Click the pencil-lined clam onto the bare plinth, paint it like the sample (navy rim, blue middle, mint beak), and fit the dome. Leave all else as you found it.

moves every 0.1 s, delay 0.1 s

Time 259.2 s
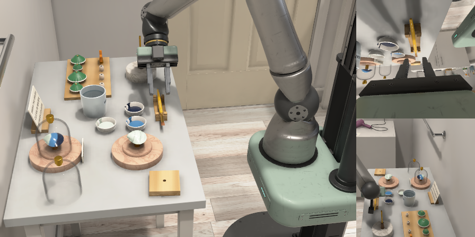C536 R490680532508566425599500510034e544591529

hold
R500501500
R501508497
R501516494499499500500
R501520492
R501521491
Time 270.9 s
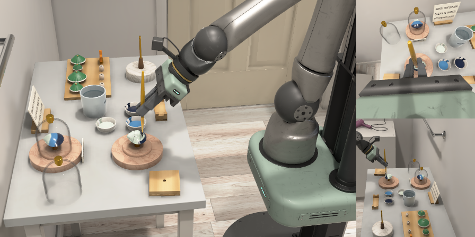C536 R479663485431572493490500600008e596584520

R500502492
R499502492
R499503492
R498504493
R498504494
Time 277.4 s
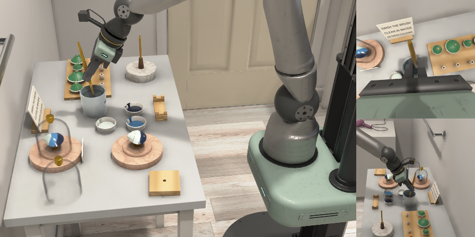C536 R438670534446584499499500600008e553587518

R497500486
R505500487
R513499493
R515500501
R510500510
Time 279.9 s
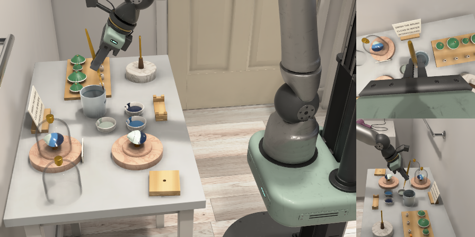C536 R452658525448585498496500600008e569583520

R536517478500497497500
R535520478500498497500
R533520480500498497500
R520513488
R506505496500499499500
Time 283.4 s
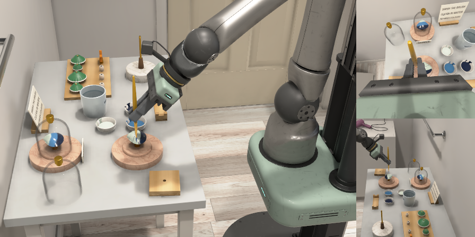C536 R475663480433574493489500599008e589583521

R501505500
R500502500
R500501500
R501500501
R502499503
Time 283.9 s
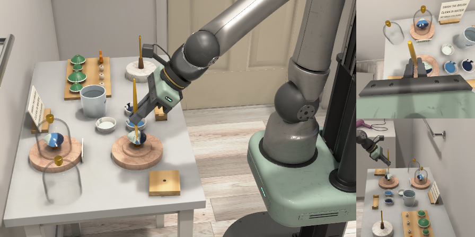C536 R476665480433574492489500599008e589583520

R502497505
R502496507
R501496508
R501497509
R500498509
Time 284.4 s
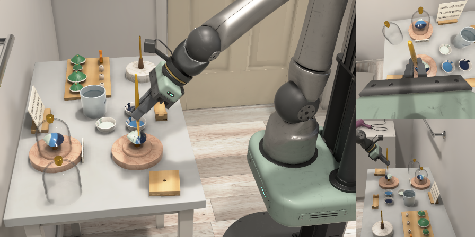C536 R476663483433574492489501599008e591583522

R499499510
R499500509
R499500509
R499501510
R498501509
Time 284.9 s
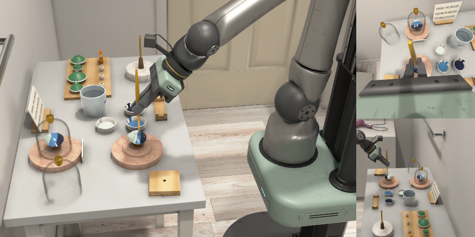C536 R476662487434574492489500599008e592583523

R498501509e499500505
R497502508
R497502508
R497503507
R496504507
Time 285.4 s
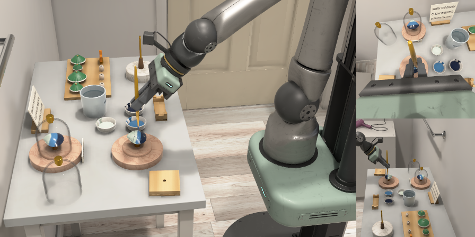C536 R475663492434574493489500599008e592583525

R496504506
R496505505
R496503501
R496501498
R495500496
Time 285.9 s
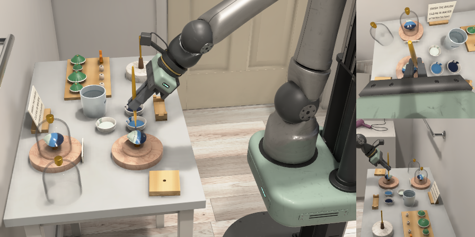C536 R474665494434574493489499599008e591583525

R496499495
R499497495
R503496495
R504496494
R504496493
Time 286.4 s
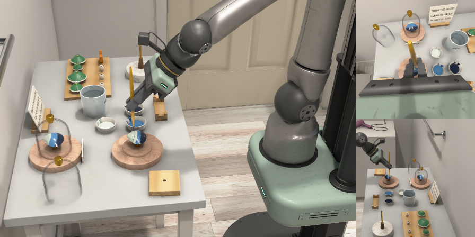C536 R473663492433574493489499599008e590583524

R504497492
R504498492
R502499492
R501500492
R501501491
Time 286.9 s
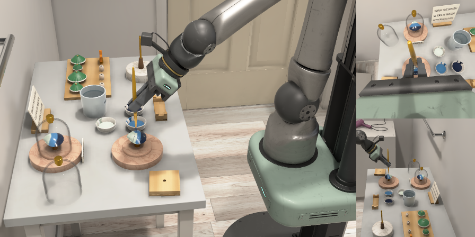C536 R474662488433574493489500599008e591583524

R501501491
R500501492
R499502492
R498503493
R497504493
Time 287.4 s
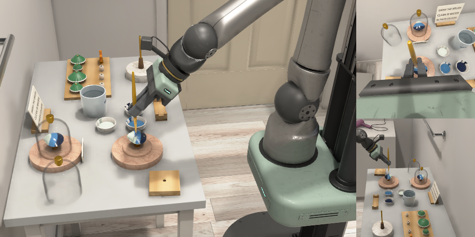C536 R475662483433574493489500599008e590583523

R497506494
R498506495
R501505497
R504502498
R505498502
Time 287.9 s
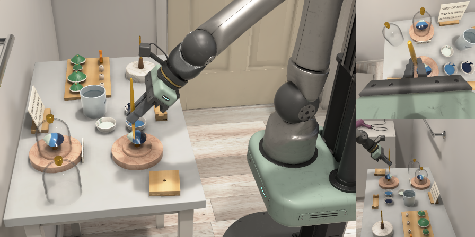C536 R474664480433574492489500599008e587583521

R503496506
R502495508
R502496509
R501497510
R500499510
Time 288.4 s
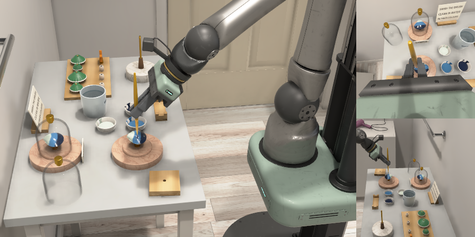C536 R476662483433574492489501599008e590583523

R499500511
R498500511
R498501511
R497501510
R497502510
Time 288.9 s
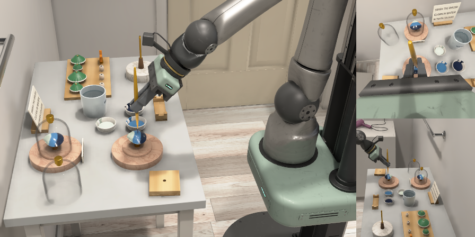C536 R475662488434574492489500599008e592583524

R496503509
R496504508
R495505507
hold
R499500501
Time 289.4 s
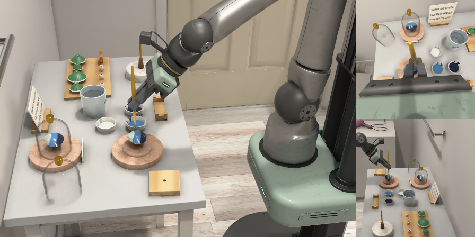C536 R473664493434574493489500599008e591583524

R499490500
R498481502
R496480508
R493484512
R494491508
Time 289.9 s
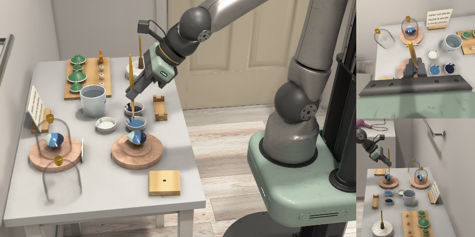C536 R472656496433574492489500599008e592583527

hold
R500500500
hold
R499500501
R493500508500501499500
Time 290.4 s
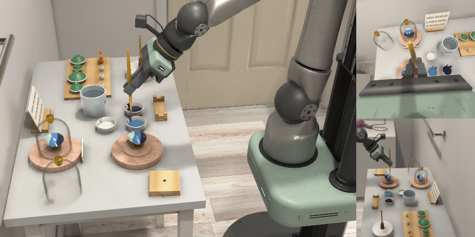C536 R471655497433574493489500599008e592583527

R485500517500501498500
R476500526500502497500
R471500532501502496500
R467501537501503495500
R466501538500503495500
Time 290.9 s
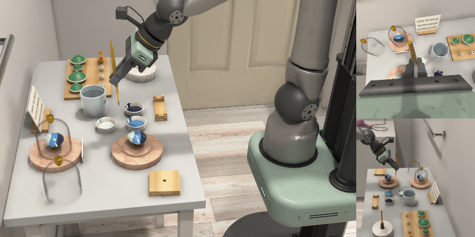C536 R458655511439579495493500600008e580583524

R466501539500503495500
R467501538501503496500
R469507535501503496500
R474513529501502497500
R485519517500501498500
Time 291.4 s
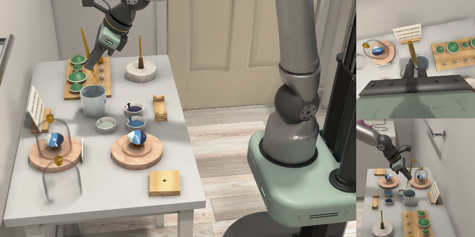C536 R442658529445583499497500600008e563584518

R495522506500501500500
R496524500
R493523499
R496514494
R503504490
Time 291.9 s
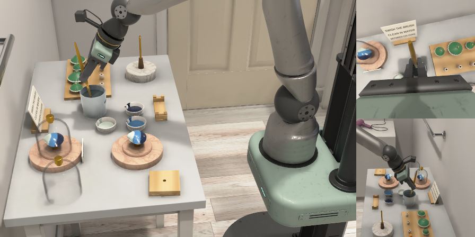C536 R438669532446584499498500600008e553587516

R510500493
R514500502
R511500509
R503499514500500499500
R494500513
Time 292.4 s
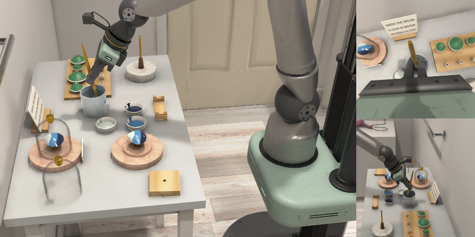C536 R442670533446584499498500600008e557586517

R487500508
R486501498
R489500490
R497499486
R506500487
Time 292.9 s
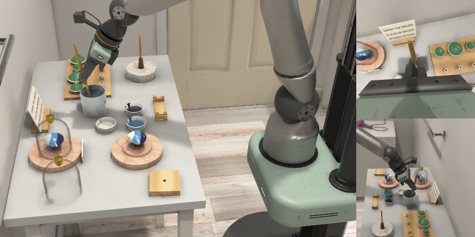C536 R437670532446584499498500600008e551587516

R513500493
R515500501
R510500509
R503500514
R494501513
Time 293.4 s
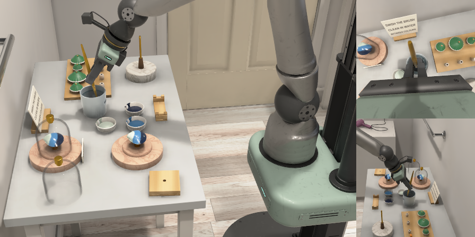C536 R442670533446584499498500600008e556586517

R487500508
R486500498
R490500490
R497500486
R505499487
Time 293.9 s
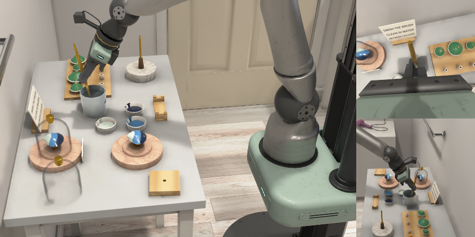C536 R437670532446584499498500600008e552587516

R512499493
R515500502
R511500510
R503500514
R494501512
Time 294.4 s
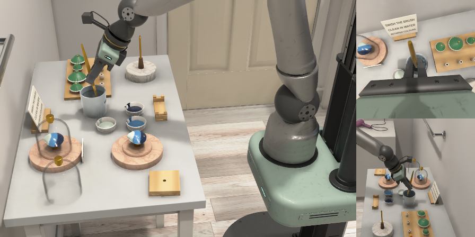C536 R443669532446584499498500600008e557586517

R487500507
R486500498
R489500491
R498500486
R506500487500500501500
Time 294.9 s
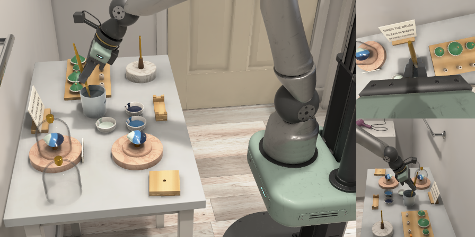C536 R437670532446584499498500600008e552587516

R512499493
R514500501
R510500509
R504498514
R496490507
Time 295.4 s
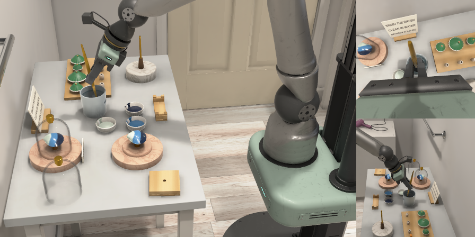C536 R442669533445584499498500600008e557586517

R491481498
R493477495
R498475497
R505472489500499499500
R510474478500498499500
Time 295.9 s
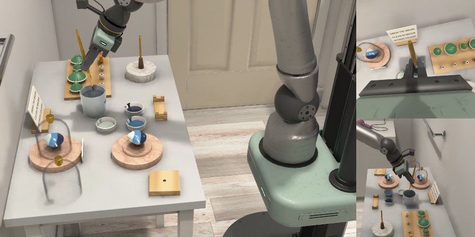C536 R440658532446584499498500600008e558585517

R515493469500497499500
R517516466500496498500
R515532468500496498500
R512537475500497499500
R507526486
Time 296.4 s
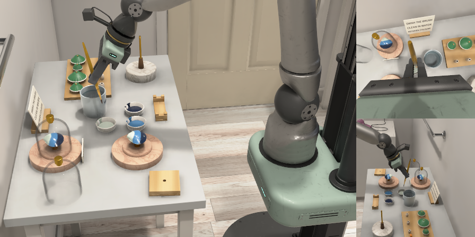C536 R448663515448585496492500600008e564584517

hold
hold
hold
R500500500
hold
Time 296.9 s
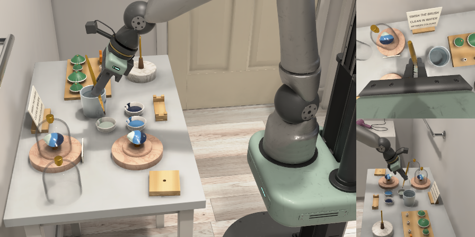C536 R449667513448585496491500600008e564584517

R499505500
R499515501
R499523502
R499524502
R500517500
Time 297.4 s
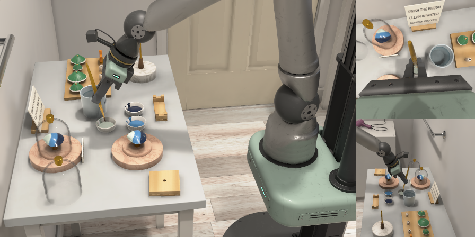C536 R449675513448585496491500600008e561585516

R501507498
R501501498
R501500498
R502500498
R502500498
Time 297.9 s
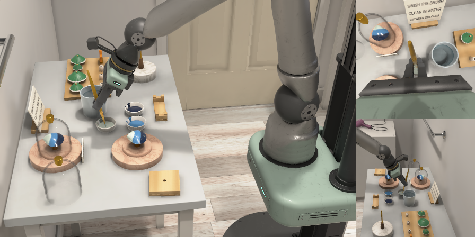C536 R449678513448585496491500600008e559585515

R501495499
R501485500
R505476496
R513472487500499502500
R521474478499499504500
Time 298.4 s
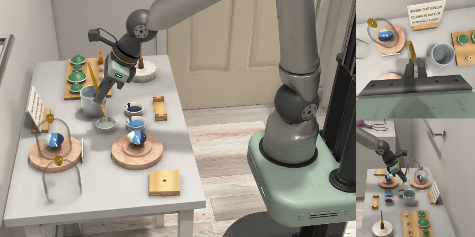C536 R451670511448585496491500600008e563584516

R529478471499499505500
R532482467500499505500
R534485466500499505500
R528493472499499505500e523501515
R516506483499499503500
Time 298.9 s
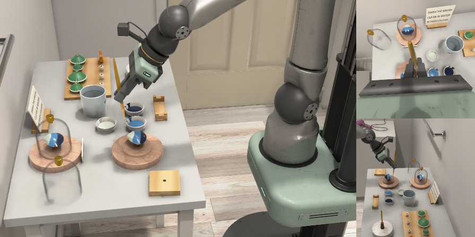C536 R468660493439579494489499599008e584583526

R506511493
R502506498
R501501500
hold
hold
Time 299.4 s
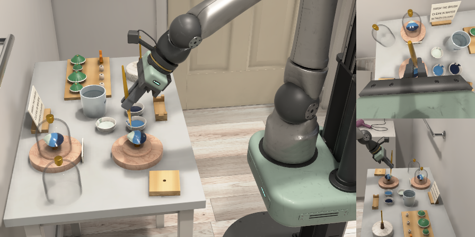C536 R470662491439579493488500599008e584583526

R500504500
R500507500
R499506500
hold
hold
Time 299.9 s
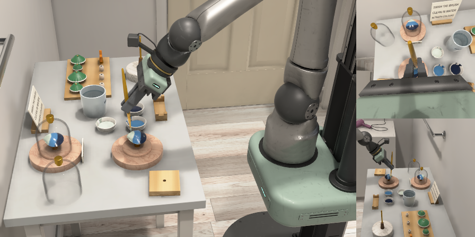C536 R470665491438579493488500599008e584583525

R501499499
R502497498
R503495497
R503495496
R503496494
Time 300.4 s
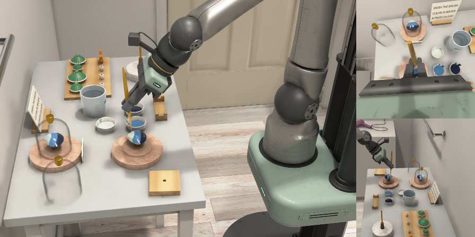C536 R471663490438578493489499599008e585583526

R503498493
R503499493
R502499492
R501500491
R501501492
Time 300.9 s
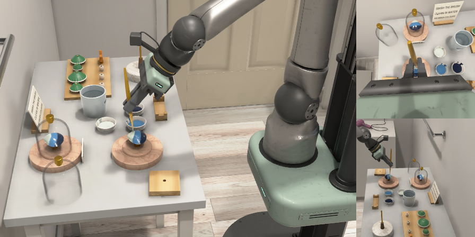C536 R472662487439579493488499599008e585583525

R501501493
R500502493
R499503493
R499504493
R499505494
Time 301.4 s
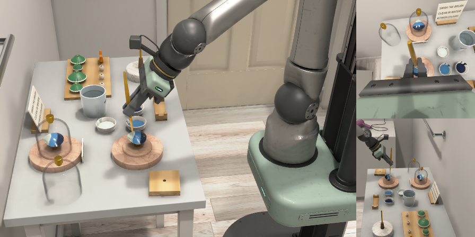C536 R472662483438579493488499599008e584583524

R498507496
R498507497
R499505499
hold
R498501502
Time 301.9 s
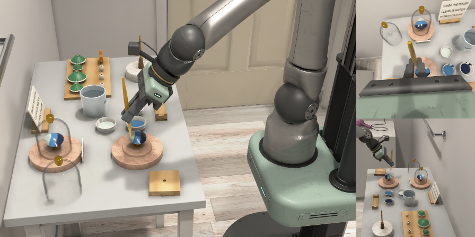C536 R471665481438578493488500599008e582583523

R497501504
R496500505
R496500504
R496500504
R496500504
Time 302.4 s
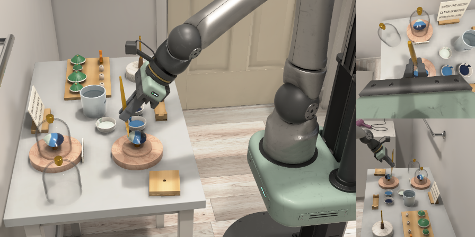C536 R469665483439579493488500599008e581583522

R497500505
R498500506
R499499507
R500500507
R500500506
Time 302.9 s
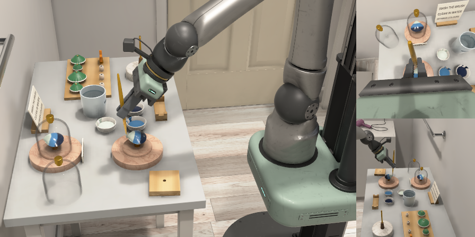C536 R468665486438578493488500599008e580583523

R501500506
R502500505
R503500505
R504500505
R503500505
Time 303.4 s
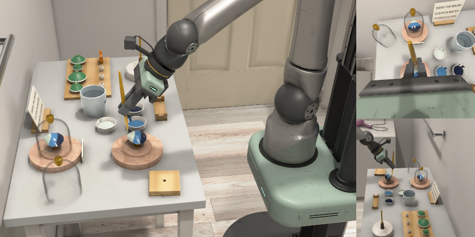C536 R469665489439579493488500599008e582583524

R503500505
R503500504
R502500503
R501500501
R501498498
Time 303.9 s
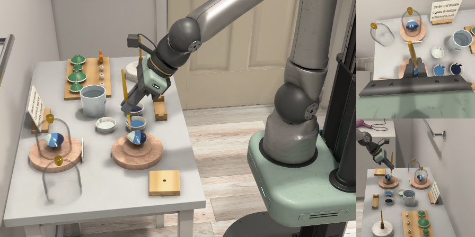C536 R470665491438579493488500599008e584583525

R501495496
R501495495
R501496494
R501497493
R501498492
